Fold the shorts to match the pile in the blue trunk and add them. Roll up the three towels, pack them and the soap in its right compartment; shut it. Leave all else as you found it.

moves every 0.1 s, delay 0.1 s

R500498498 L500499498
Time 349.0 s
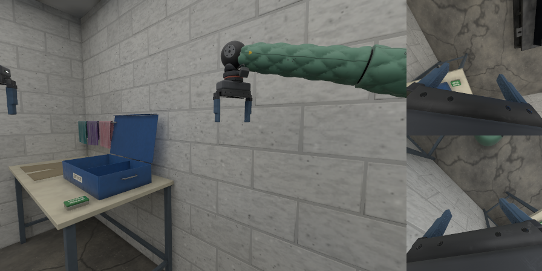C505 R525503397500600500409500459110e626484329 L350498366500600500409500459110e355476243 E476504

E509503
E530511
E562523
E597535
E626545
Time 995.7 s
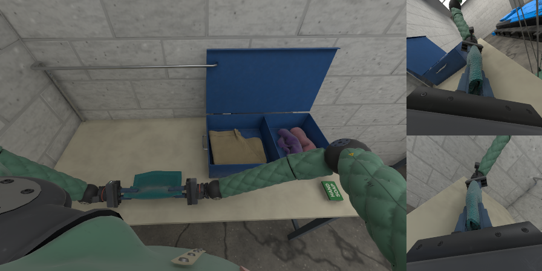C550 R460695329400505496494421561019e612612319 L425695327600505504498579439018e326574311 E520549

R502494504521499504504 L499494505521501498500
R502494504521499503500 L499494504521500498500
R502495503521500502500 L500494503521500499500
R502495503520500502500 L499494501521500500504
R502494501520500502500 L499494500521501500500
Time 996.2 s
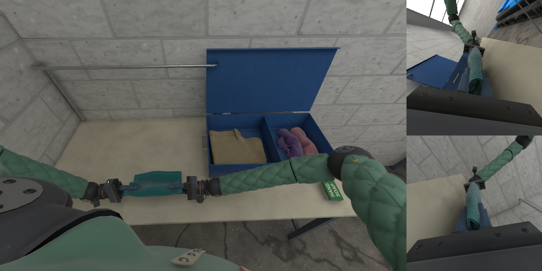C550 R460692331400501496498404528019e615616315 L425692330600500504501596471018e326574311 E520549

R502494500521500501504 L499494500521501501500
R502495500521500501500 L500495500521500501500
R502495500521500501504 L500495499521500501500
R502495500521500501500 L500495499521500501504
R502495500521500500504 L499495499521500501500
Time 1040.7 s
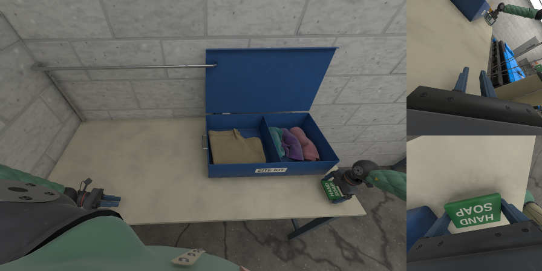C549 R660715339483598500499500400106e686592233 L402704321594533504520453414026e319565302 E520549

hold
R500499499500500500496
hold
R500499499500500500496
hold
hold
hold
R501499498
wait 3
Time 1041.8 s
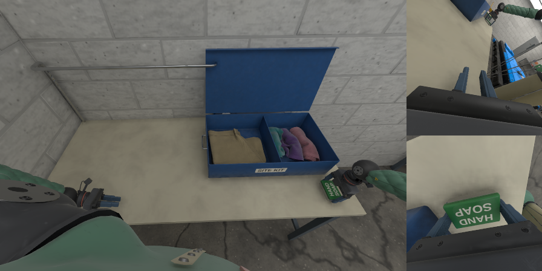C549 R660715338483599500499500400099e686592233 L402704321594533504520453414026e319565302 E520549

R500492499
R500485499
R501480499
R501480498
R501480499
R500482500
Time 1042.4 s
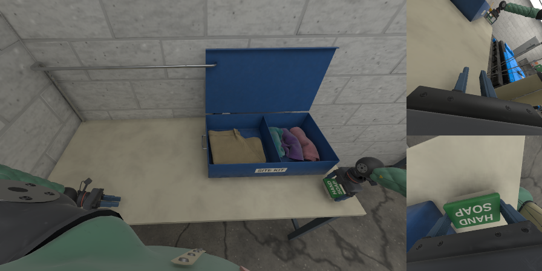C549 R660708338483599500499500400099e687589231 L401704321594533504520453414026e319565302 E520549

R501488499
hold
hold
R500499499
R500496499
R500484499500497500500
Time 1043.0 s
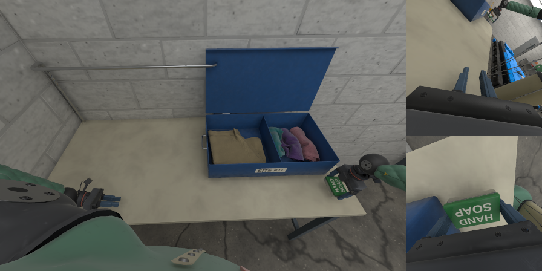C549 R660704339483599500499500400099e687588229 L401704321594533504520453414026e319565302 E520549

R500471499501493500500
R499463499501491500500
R499462499500491500500e503486501
R499462499499491500500e503485502
R499463500500491501500
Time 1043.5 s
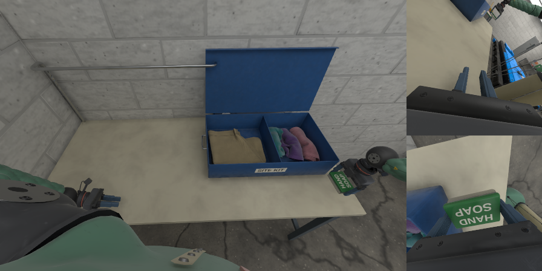C549 R660691339483599499510500401099e689582227 L401704321594533504520453414026e319566302 E520549

R497465501500490501500
R495470502500489500500
R492476505500487500500
R489481508500486500500
R485487510500485500500
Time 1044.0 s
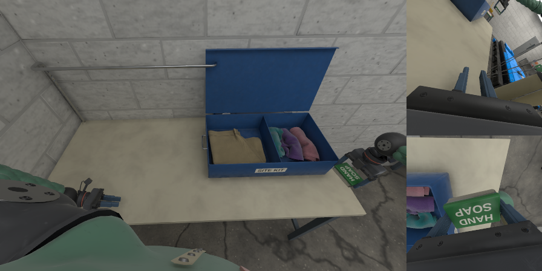C549 R657675340483599495529500404099e690577226 L401705321594533504520453414026e319566302 E520549

R484490512500484500500
R483491513500483500500
R483491512500483500500
R483492511500483500500e495500525
R484492511500483500500e495499524
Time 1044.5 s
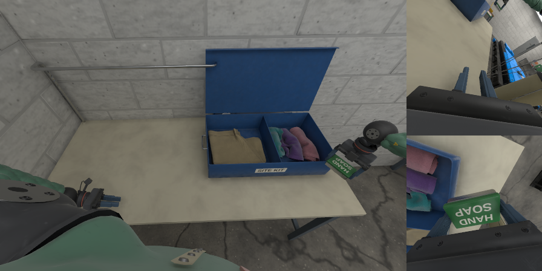C550 R649670347486598490555500417099e689577235 L401705321594533504520453414026e319566302 E520549

R483492513500483500500e494501525
R483494513500483500500e493503526
R482497514500483500500e492504527
R482499515500483500500e491504528
R482500516500483501500e489506531
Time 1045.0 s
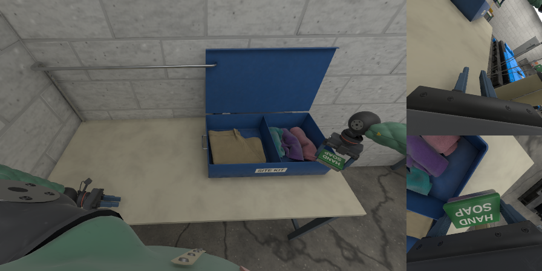C550 R640667354489598486578500437099e686577246 L402705321594533504520453414026e319565302 E520549

R482501517501483501500e489505530
R483502517501483500500
R482502517501483500500
R482503516500483500500
R482503516500483500500
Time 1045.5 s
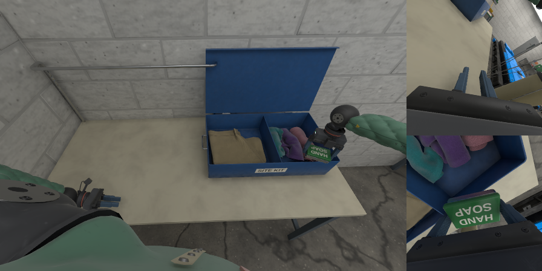C550 R631668363493599484593500464099e682579259 L402704321594533504520453414026e319565301 E520549

R483503517500483500500
R483503517501483500500
R484506515501485500500
R486510512500487500500
R490518508500490500500
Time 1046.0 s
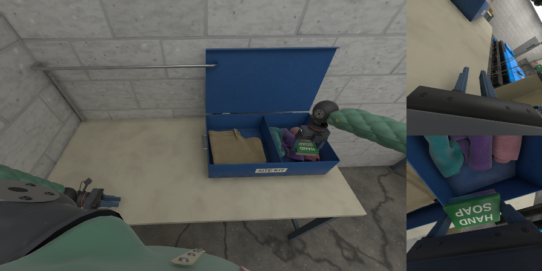C550 R622671372499599483600500494099e676581271 L402704321594533504520453414026e319565301 E520549

R495526503500494500500
R498534499
R500536498e489517510
R501538497e488518510
R500535498e488518509
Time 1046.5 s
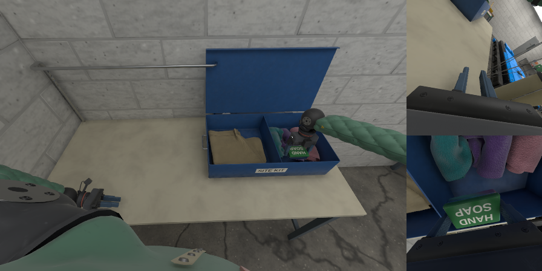C550 R619686374500598482600500504099e671588277 L402704321594533504520453414026e319565301 E520549

R500522498
hold
R501498499
hold
hold
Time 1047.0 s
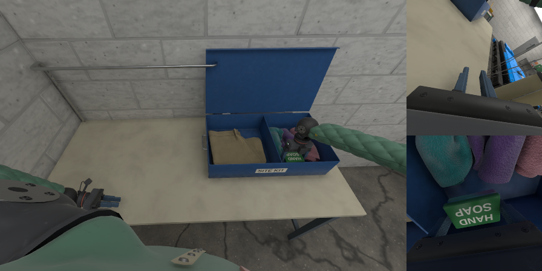C550 R618697374500598482600500504099e669592278 L402705320594533504520453414026e319565301 E520549

hold
R500507498
R500515497
R500520497
R501519497
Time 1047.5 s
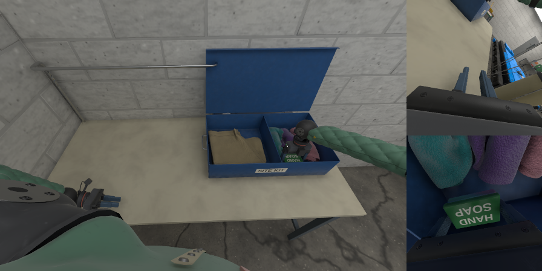C550 R618701373500598482600500504099e668594278 L402705321594533504520453414026e319565301 E520549

R501519497
R501518497
R500515497
R500511498
R501507499
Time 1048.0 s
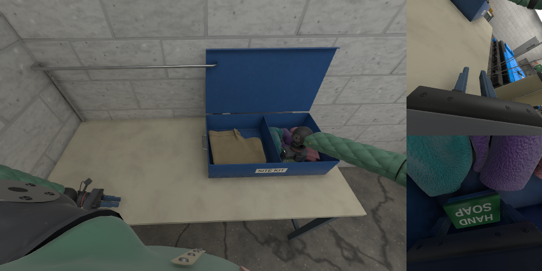C550 R618711372500598482600500504099e665599278 L402705321594533504520453414026e319565301 E520549

R501507499
hold
R500500499
hold
hold
R500499498500500500511
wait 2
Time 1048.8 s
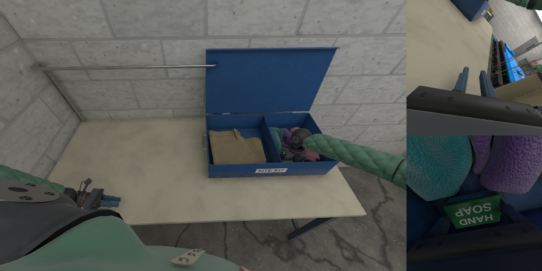C550 R619714373500598482600500504099e664601279 L402705321594533504520453414026e319565301 E520549

hold
R500494500
R500485501
R501478502
R501475502
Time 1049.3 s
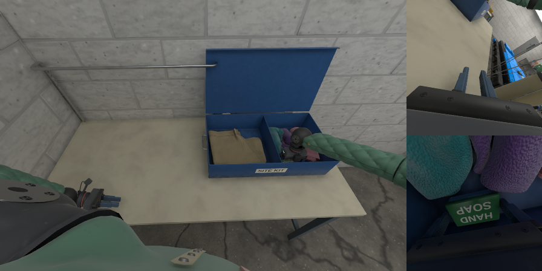C550 R618711373500598482600500504110e665600279 L402705321594533504520453414026e319565301 E520549

R501473502
R501469503
R501466505e502484507
R500464506
R500464505
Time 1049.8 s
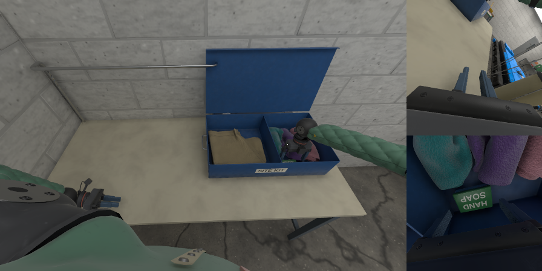C550 R619697375500598483600500504110e668593279 L402705321594533504520453414026e319565301 E520549

R500463505
R500464505
R501463505
R501472503
R501485501
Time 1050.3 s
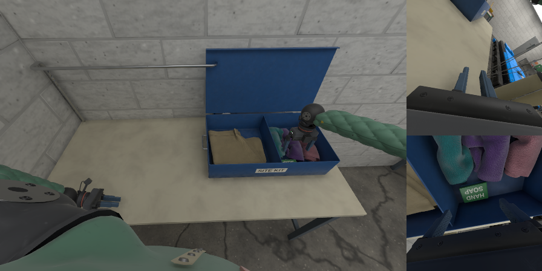C550 R618679378500598482600500504110e670584279 L402704321594533504520453414026e319565301 E520549

R500496499
hold
hold
R503494485503500500500 L503487503495498498500
R506488471505500500500 L505475507490497497500
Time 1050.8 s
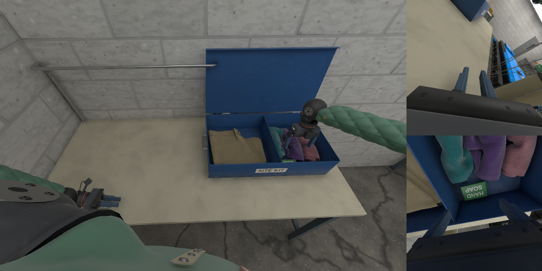C550 R618675379500598482600500504110e671583279 L402704321594533504520453414026e319565301 E520549

R509485464506500500500 L507468509488496497500
R508485464506500501500 L507468510488496497500
R507486464506500501500 L507470511488496497500
R507487466506500500500e515491468 L507472513488496497500
R507487466505500500500e514490468 L508474514487496497500
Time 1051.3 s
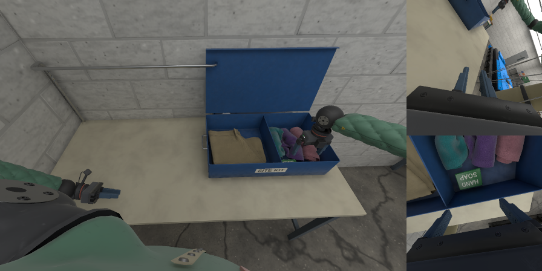C549 R621669364500600493600500504110e681579261 L405691326596529504522436427026e317556298 E520549

R507488466504500501500e513491467 L509476515486496496500
R507490464503500501500 L510476516486496496500
R507491464502500500500 L511477515487496497500
R507492463501500500500 L511478515487496498500e498498496
R508493462 L512479517486496498500
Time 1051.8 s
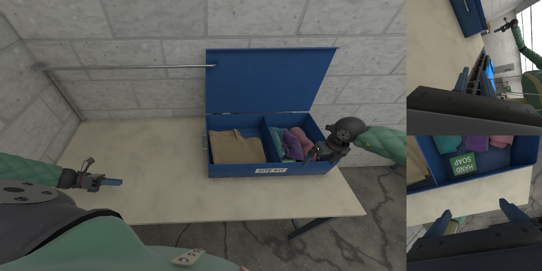C550 R625663346500600500600500504110e688574242 L409679334597524504522419446026e316551296 E520549

R507494462 L512479518486496497500
R507494463 L513480518487496497500
R506495463e505490471 L514481519487496497500
R506495463 L514481519487496498500
R507494463 L514481520486496498500
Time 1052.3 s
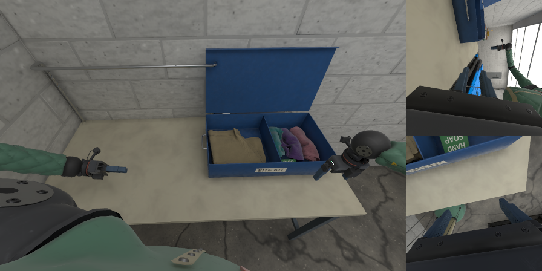C549 R628660328500600500600500504110e692571224 L415669344598521505521407469026e316549295 E520549

R507495465 L514483520486495498500
R504496477 L515483519487495497500
L515483519487496497500
L516483522487496497500
L515484522487496498503
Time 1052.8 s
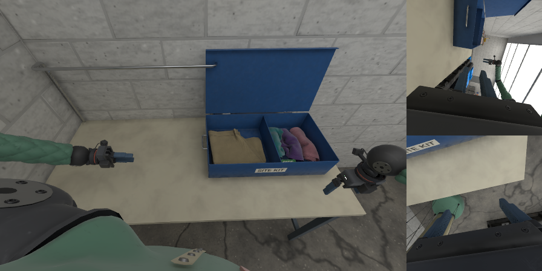C549 R630659315500600500600500504110e693568212 L423661356598518508519402495026e316550297 E520549

L516484522487495498500
L515484520487495497500
L515485520487496497500
L516485521487496497500
L516486522487496497500
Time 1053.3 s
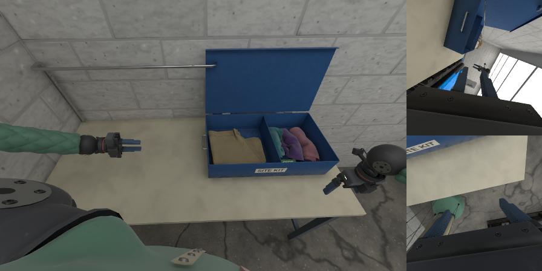C549 R630659315500600500600500504110e693568211 L430653367598516511514403520029e317552298 E520549

R501499499 L516486522487496497500
L516487522487496497500
L516487522487496497500
L516487522486496496500
L516487522487496496500
